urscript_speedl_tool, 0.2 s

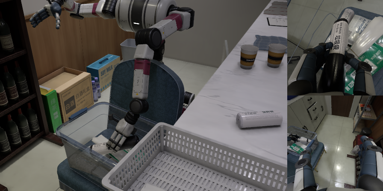R -542 453 1562, -26 52 -81, -97 -9 24, 126, tips 0 -75 145, 23 74 147, 0 74 147, -23 74 147. L -152 900 1077, -54 82 -19, 12 30 95, 27, tips 0 26 144, 23 -14 147, 0 -18 147, -23 -22 147. Camera 1554, 0 50 86, 100 1 0

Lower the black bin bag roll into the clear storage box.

speedl(in_tool([0.000, 0.000, 0.000, 0.00, 0.00, 0.00]), a=5) # right
rq_move(0) # right
set_thumb([0.000, 0.000, 0.000]) # right
set_index([0.000, 0.000, 0.000]) # right
set_middle([0.000, 0.000, 0.000]) # right
set_ring([0.000, 0.000, 0.000]) # right
speedl(in_tool([-0.064, 0.046, 0.127, -0.02, 0.04, 0.09]), a=5) # left
rq_move(232) # left
set_thumb([0.000, 0.000, 0.000]) # left
set_index([0.000, 0.000, 0.000]) # left
set_middle([0.000, 0.000, 0.000]) # left
set_ring([0.000, 0.000, 0.000]) # left
